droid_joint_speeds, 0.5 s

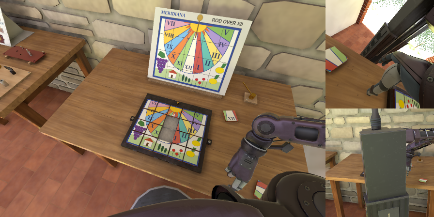R joints 67 93 -106 134 102 -69 -109, 165 -270 908, 0 0 -100, -76 65 0, 75, tips 12 -4 104, 20 83 105, 6 83 105, -9 34 55, -18 33 50. Torso joints 722. Base. Camera 120 -17 1432, 55 -11 -83, -19 -98 0

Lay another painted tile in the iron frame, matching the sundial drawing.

[-0.10, 0.46, -0.13, -0.29, 0.06, -0.01, -0.72, 0.07, 0.000, 0.000, 0.000, 0.000, 0.000, 0.000, 0.000, 0.000, 0.000, 0.000, 0.000, 0.000, 0.000, 0.000, 0.000, 0.002, 0.000, 0.000, 0.000]
